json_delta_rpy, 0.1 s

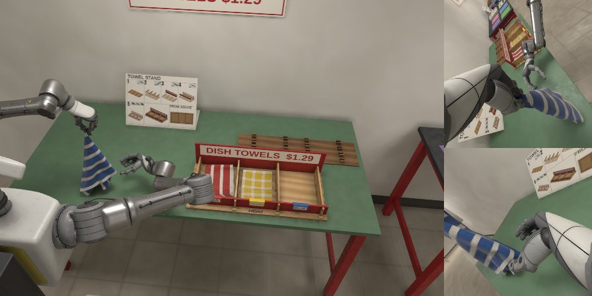R 598 -117 149, -29 91 -28, 96 26 -13, 59, tips 13 13 134, 25 88 135, 7 89 135, -11 89 131. L 597 -6 367, 14 17 -98, -20 97 14, 0, tips 17 -39 134, 25 -52 135, 7 -51 135, -11 -47 60. Base. Camera -463 -684 1363, 71 7 -70, 11 -99 1

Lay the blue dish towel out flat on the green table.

{"right": {"position": {"x": -0.7, "y": 3.5, "z": -0.6}}}
